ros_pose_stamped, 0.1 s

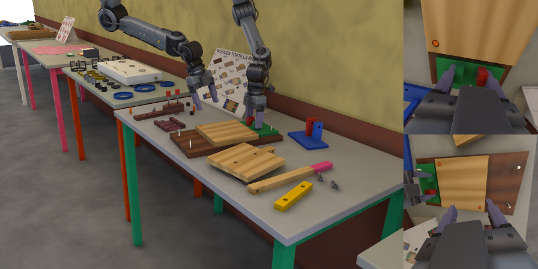R 272 16 975, 19 22 -96, 3 -97 -22, 70. L 338 206 877, 0 0 -100, -99 17 0, 68. Base. Camera 1410 -751 1407, -77 50 -38, 55 84 0
right_pose: {position: {x: 0.2723, y: 0.0158, z: 0.9754}, orientation: {x: -0.989, y: -0.005, z: -0.098, w: 0.112}}
right_gripper: {position: 0.0700}
left_pose: {position: {x: 0.3381, y: 0.2056, z: 0.8770}, orientation: {x: 0.646, y: -0.764, z: -0.001, w: 0.002}}
left_gripper: {position: 0.0678}
base: {forward: 0.0000, left: 0.0000, turn_left: 0.000}

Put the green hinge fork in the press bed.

right_pose: {position: {x: 0.2723, y: 0.0158, z: 0.9755}, orientation: {x: -0.989, y: -0.005, z: -0.098, w: 0.112}}
left_pose: {position: {x: 0.3380, y: 0.2056, z: 0.8761}, orientation: {x: 0.646, y: -0.764, z: -0.001, w: 0.002}}
left_gripper: {position: 0.0838}
